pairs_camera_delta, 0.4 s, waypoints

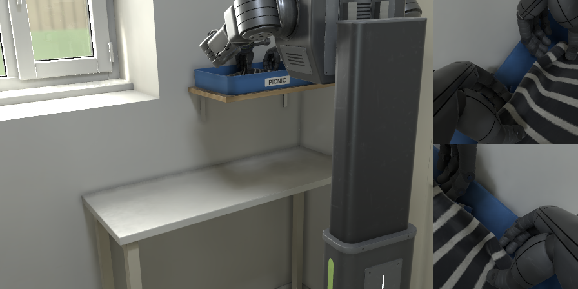R 213 -299 1857, -18 90 39, -58 -41 70, 30, tips 12 18 105, 18 61 105, 4 61 105, -10 61 102, -23 63 92. L 124 -289 1800, 9 87 48, 4 48 -88, 30, tips 12 -18 105, 17 -61 105, 3 -61 105, -11 -61 102, -23 -63 92. Base. Camera 1420, -3 -96 -29

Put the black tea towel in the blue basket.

R: position x=+1 y=-5 z=-2 rotation rx=+0.2 ry=-0.1 rz=+0.1 grip=+3 thumb thumb_x=+0 thumb_y=-2 thumb_z=+0 index index_x=+0 index_y=+2 index_z=+0 middle middle_x=+0 middle_y=+2 middle_z=+0 ring ring_x=+0 ring_y=+2 ring_z=+0 little little_x=+0 little_y=+2 little_z=+0 | L: position x=-1 y=-4 z=-1 grip=+3 thumb thumb_x=+0 thumb_y=+2 thumb_z=+0 index index_x=+0 index_y=-2 index_z=+0 middle middle_x=+0 middle_y=-2 middle_z=+0 ring ring_x=+0 ring_y=-1 ring_z=+0 little little_x=+0 little_y=-2 little_z=+0 | base forward=+0 left=+0 turn_left=+0.0
